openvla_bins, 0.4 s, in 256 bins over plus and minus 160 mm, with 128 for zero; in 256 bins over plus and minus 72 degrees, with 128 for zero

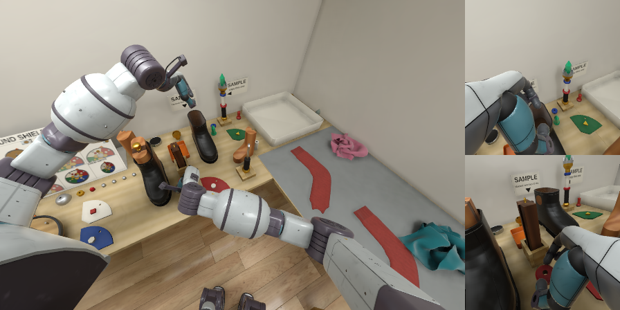R -239 124 765, -57 35 75, 31 -75 59, 19, tips 24 30 134, 25 85 136, 9 54 83. L -165 -227 676, 40 46 79, 31 75 -59, 20, tips 24 -30 133, 25 -87 135, 8 -54 93. Base. Camera 1502, 0 -62 -78

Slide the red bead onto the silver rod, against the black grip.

190 99 94 128 128 126 10 128 128 128 128 128 128 128 129 127 128 128 128 128 128 128 44 128 128 128 128 128 128 128 128 128 128 128 128
